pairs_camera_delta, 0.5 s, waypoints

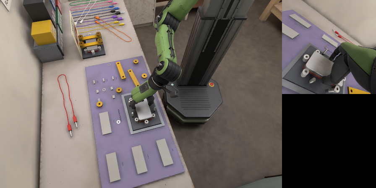R 4 51 755, 2 52 86, -97 21 -11, 36, tips 15 12 125, 15 80 125, 7 45 63, -10 43 56. Base. Camera 728, 1 -51 -86

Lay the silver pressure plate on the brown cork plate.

position x=+0 y=-4 z=-8 rotation rx=+0.2 ry=-1.6 rz=-1.0 grip=-15 thumb thumb_x=+3 thumb_y=+16 thumb_z=-1 index index_x=+1 index_y=-15 index_z=-2 middle middle_x=+0 middle_y=+0 middle_z=+0 ring ring_x=+0 ring_y=+0 ring_z=+0 | base forward=+0 left=+0 turn_left=+0.0
